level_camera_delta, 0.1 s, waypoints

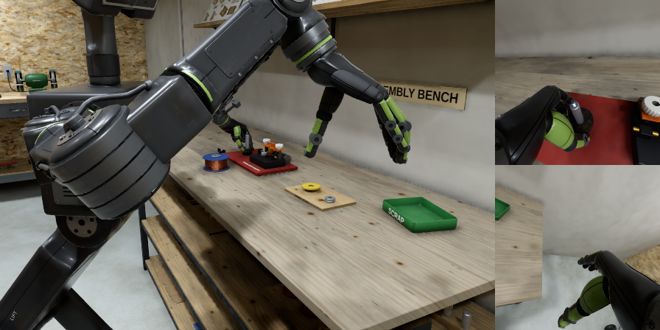R 147 142 565, 0 100 0, 99 0 -13, 96, tips 15 -12 123, 21 106 124, 4 106 125, -13 107 122, -28 104 102. L -7 389 1625, 38 91 -18, -47 2 -88, 31, tips 15 -16 125, 15 -80 126, 6 -44 64, -10 -41 57, -21 -41 52. Base. Camera 435, 0 27 96, 100 1 0

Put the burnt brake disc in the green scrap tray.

R499500499500500500500t500500500 L500400499499500500485t501488499i501513499m500499499r500498499l500499500 B500500500
